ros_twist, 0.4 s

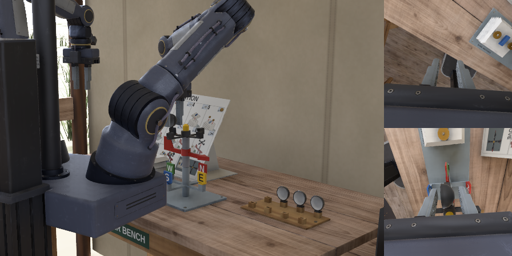R 427 -44 227, 0 0 -100, 97 -25 0, 38. L 403 299 315, -1 0 -100, 21 -98 0, 31. Base. Camera -960 -997 533, 83 53 -19, 54 -84 0

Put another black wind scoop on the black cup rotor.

right_twist: {linear: {x: 0.001, y: -0.001, z: 0.070}, angular: {x: 0.00, y: 0.00, z: 0.00}}
right_gripper: {position: 0.038}
left_twist: {linear: {x: 0.000, y: 0.000, z: 0.000}, angular: {x: 0.00, y: 0.00, z: 0.00}}
left_gripper: {position: 0.031}
cmd_vel: {linear: {x: 0.000, y: 0.000}, angular: {z: 0.000}}
